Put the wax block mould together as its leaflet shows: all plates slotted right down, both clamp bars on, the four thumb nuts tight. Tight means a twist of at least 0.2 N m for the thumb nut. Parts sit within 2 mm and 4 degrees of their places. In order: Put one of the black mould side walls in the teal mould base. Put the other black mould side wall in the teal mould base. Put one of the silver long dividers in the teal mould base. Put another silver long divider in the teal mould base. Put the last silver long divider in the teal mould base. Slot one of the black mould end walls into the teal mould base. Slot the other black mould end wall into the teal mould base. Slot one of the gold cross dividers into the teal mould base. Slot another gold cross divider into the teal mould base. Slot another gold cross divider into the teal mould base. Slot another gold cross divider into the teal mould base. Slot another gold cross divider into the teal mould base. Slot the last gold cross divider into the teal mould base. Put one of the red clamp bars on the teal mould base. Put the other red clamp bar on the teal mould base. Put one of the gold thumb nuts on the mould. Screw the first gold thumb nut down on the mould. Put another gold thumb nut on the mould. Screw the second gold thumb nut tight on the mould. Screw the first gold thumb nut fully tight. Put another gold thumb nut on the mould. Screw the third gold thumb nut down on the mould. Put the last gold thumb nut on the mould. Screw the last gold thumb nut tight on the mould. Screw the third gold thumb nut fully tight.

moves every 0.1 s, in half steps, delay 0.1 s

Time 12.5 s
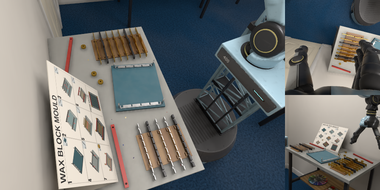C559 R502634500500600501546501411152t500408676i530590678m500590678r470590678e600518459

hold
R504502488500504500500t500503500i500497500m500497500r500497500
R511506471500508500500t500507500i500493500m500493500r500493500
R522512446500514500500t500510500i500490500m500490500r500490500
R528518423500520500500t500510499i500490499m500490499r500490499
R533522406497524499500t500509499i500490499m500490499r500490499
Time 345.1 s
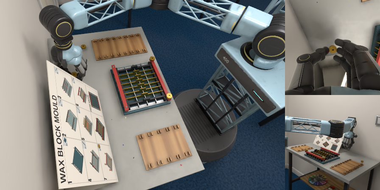C559 R444680383500600500600500505023t500477675i530515677m500523679r470515677e534619453

R592490540t500503500e551500582
R602502543t500505499i500499500m500492498r500499500e558512584
R601500541t500506498m500493498e561506580
R601500541t500507498e561504574
R597502541e561510568
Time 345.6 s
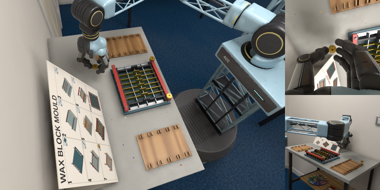C559 R469677394498600500600502505022t500477676i530516677m500521679r470515677e548618474

R581502533t500505499e552508554
R563508525501502496500t500504499m500493498e541508541
R539514514t500503499e525514523
R520514508t500503499i500501500m500494498r500501500
R508514504t500502499
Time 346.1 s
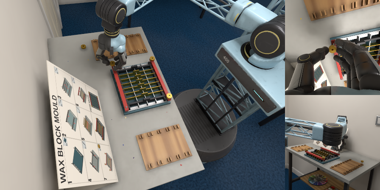C559 R486679401499600500600501504022t500477676i530515677m500522679r470515677e561621487

R503510501
R502506499
hold
hold
R500500500
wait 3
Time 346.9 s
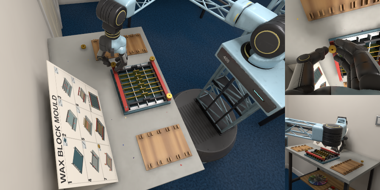C559 R486681401500600500600500504022t500476676i530516677m500521679r470516677e562622488

Re501472502
Re501444504
Re503430503
Rm500494498e504426501
Rt500504499m500493498e503430497
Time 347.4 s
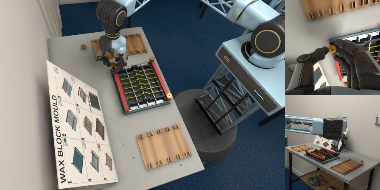C559 R486681401500600501600500504022t500476676i530516677m500521679r470516677e562612488

Rt500505499r500499500e505432496
Ri500499500e504430492
Rt500506499m500493498e502430487
Re504430486
Rt500504499e502432482
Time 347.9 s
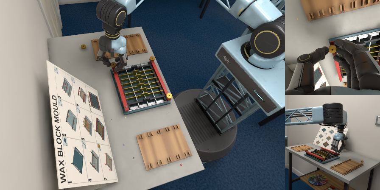C559 R486681401500600501600500504022t500477676i530516677m500521679r470515677e562593485

Rt500503499i500501500m500494498r500501500e501434478
R502500499t500502499e503436478
Rm500495498e502438476
Rt500502499i500501500r500501500e502442474
Rt500503499m500494498e503440472
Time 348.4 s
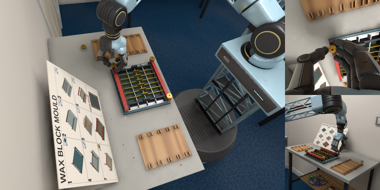C559 R486681401500600501600500504022t500476676i530516677m500521678r470516677e562576480

Rt500504498e502442468
Rt500505498i500499500r500499500e501444466
Rt500506498m500493498e501446466
Rt500506498i500498500r500498500e500448464
Re502450461
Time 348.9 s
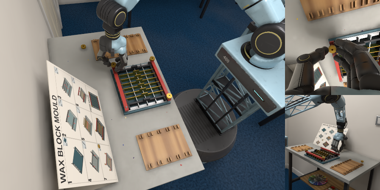C559 R486681401500600501600500504022t500476676i530516677m500521678r470515677e563560471

Re502454461
Re501456460
Rt500504499i500501500m500494498r500501500e501458460
R500500500t500503499e501460460
Re501462460
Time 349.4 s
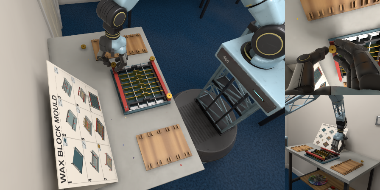C559 R486681401500600500600500504022t500476676i530515677m500521678r470514677e563548460

Rt500502499i500501500r500501500e500464458
Re500466458
Re498468458
Re499470460
Rt500504499e500474462
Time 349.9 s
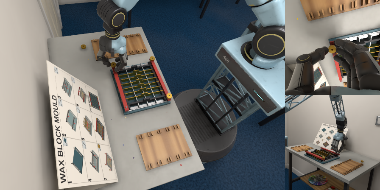C559 R486681401500600500600500504022t500476676i530516677m500521678r470516677e562539449

hold
hold
hold
hold
hold
R501502502
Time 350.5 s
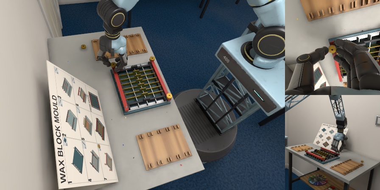C559 R486681401500600500600500504022t500476676i530516677m500521678r470516677e562536444

R499506504
R499510504
R501510502
R500506500
R500502500
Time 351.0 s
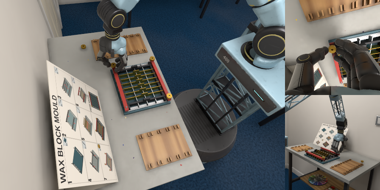C559 R486683401500600500600500505022t500476676i530516677m500521678r470516677e561537444

hold
hold
R500500500500540500500
R500500500500580500500
R500498500501596502500
R502498499501598502500t500505499i500499500m500494499r500499500
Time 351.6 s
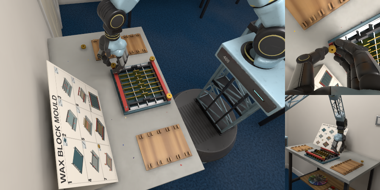C559 R486683401500600500595500467022t500476676i530516677m500521678r470516677e561535440

R502500499500600500500t500506499
R502500499500600500500t500507498m500493498
R502500499500600500500t500508498i500499500r500499500
R502500499500602500500t500507498m500494498
R504500499499604498500t500506498
